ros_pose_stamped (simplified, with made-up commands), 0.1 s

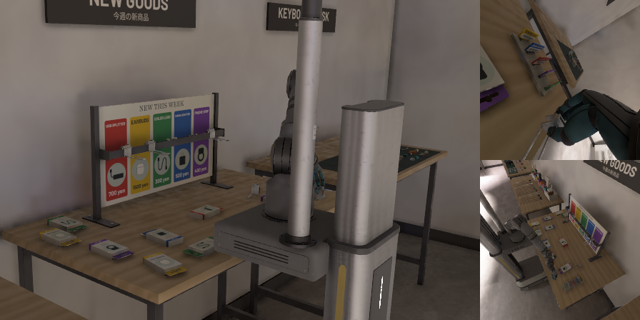R 233 -499 68, -23 -13 -96, 15 -98 10, 13, tips 12 26 104, 17 51 105, 3 52 105. Base. Camera -682 1275 622, 57 -79 -22, -81 -59 3
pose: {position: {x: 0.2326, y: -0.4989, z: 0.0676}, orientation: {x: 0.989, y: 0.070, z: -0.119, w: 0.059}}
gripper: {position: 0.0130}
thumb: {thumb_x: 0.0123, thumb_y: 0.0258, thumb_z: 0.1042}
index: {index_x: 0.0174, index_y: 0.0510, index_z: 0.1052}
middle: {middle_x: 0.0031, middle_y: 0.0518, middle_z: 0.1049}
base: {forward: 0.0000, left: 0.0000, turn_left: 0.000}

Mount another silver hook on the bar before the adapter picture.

pose: {position: {x: 0.2332, y: -0.4990, z: 0.0713}, orientation: {x: 0.989, y: 0.070, z: -0.120, w: 0.059}}
gripper: {position: 0.0000}
thumb: {thumb_x: 0.0143, thumb_y: 0.0381, thumb_z: 0.0998}
index: {index_x: 0.0170, index_y: 0.0426, index_z: 0.1022}
middle: {middle_x: 0.0034, middle_y: 0.0488, middle_z: 0.1036}
